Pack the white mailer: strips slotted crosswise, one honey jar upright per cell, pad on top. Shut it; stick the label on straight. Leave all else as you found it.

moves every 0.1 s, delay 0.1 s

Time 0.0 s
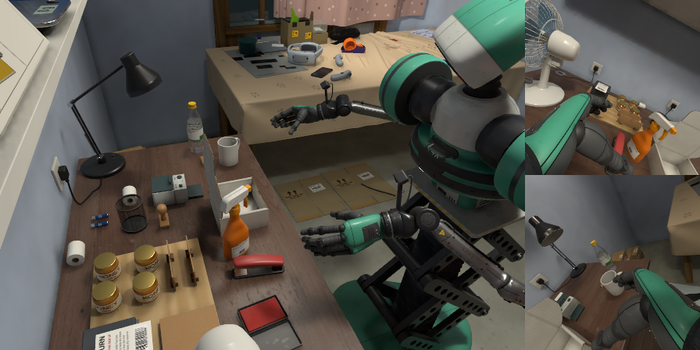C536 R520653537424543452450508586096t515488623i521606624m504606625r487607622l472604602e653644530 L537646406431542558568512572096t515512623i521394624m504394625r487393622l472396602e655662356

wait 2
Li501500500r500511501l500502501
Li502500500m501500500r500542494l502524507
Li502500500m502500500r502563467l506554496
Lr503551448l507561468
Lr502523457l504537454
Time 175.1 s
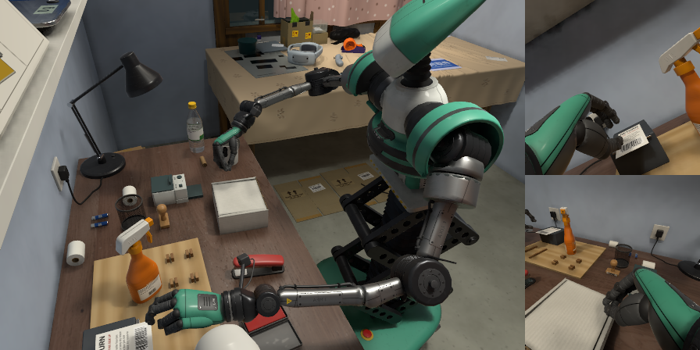C536 R474672500509584446406489467000t515541624i524550625m506550625r490541560l478541555e557632588 L450669359423563496561576521020t515471624i523436625m506436625r490460566l479461559e586656374

L492523501500501500500
L491523500
L490521499
L490516498
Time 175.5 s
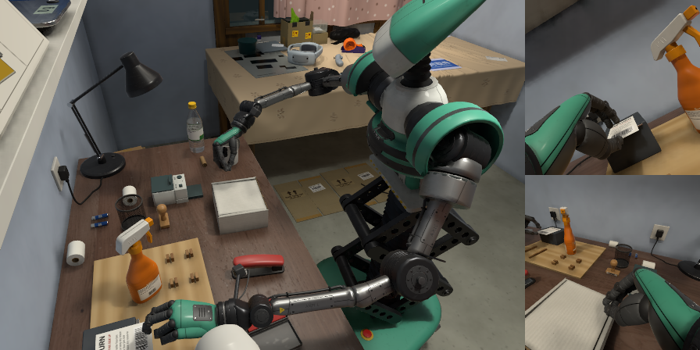C536 R474672499509584446406489467000t515541624i524550625m506550625r490541560l478541555e557632588 L446678359423563497562576520020t515471624i523436625m506436625r490460566l479461559e582658378

L490509497
L490503497
L493499497
hold
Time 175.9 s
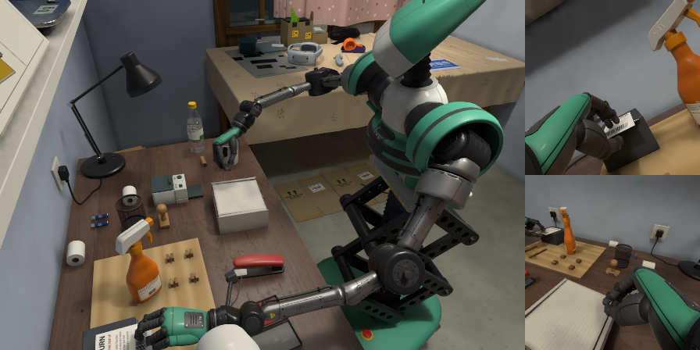C536 R474672499509584446406489467000t515541624i524550625m506550625r490541560l478541555e557632588 L442681358423563497561576520020t515471624i523436625m506436625r490460566l479461559e575656381

hold
hold
L501495501t500495500i500504500m500505500
L501491501
L501491500t500495500i500505500m500505500
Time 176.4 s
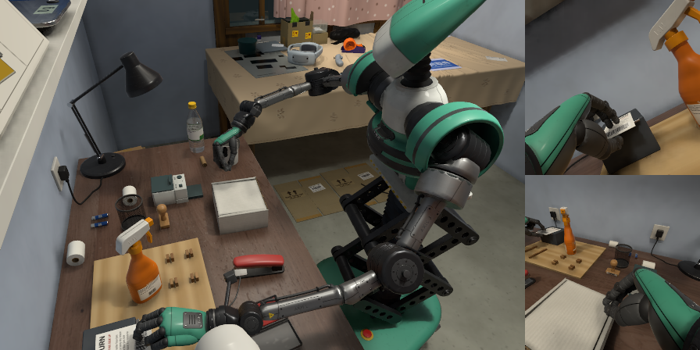C536 R474672499509584446406489467000t515541624i524550625m506550625r490541560l478541555e557632588 L442681358423563497561576520018t515470624i523436625m506437625r490460566l479461559e575655381

L501493499t500495500i500505500m500505500
L501496500t500495500i500505500m500505500
Lt500495500i500505500m500505500
Lt500495500i500505500m500506500
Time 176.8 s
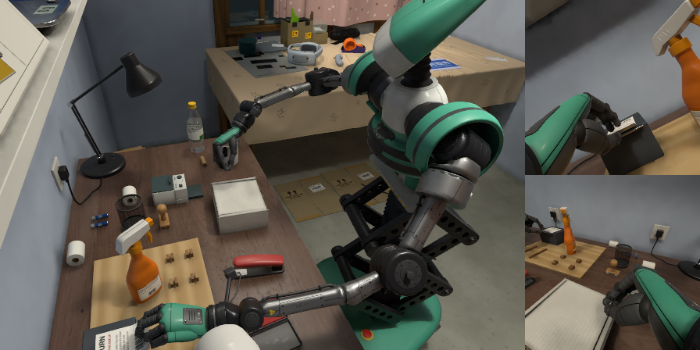C536 R474672499509584446406489467000t515541624i524550625m506550625r490541560l478541555e557632588 L442678358423563497562576520005t515463625i524443625m506444626r490460566l479461559e576655379

Lt500495500i500505500
Lt500496498i500501499m500502498
Lt501491496i499502498m499504497r500500498l500500498
Lt502486494i498504497m499506496r500500497
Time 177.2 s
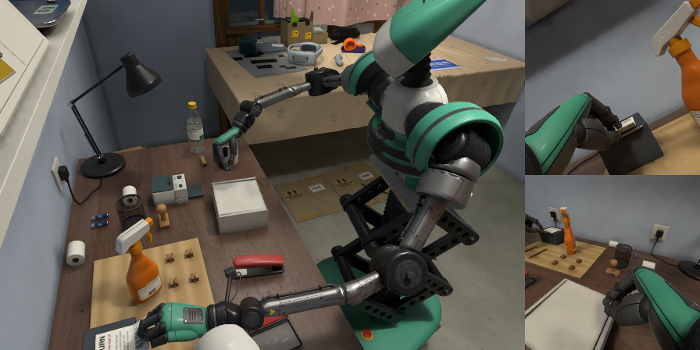C536 R474672499509584446406489467000t515541624i524550625m506550625r490541560l478541555e557632588 L442678358423563497561576520000t515460625i524447626m507447626r490460566l479461559e576655379

Li499505498l501500497
L500499500m499507496r500500497
L499495499r500500497l501499498
L498490499l500500498
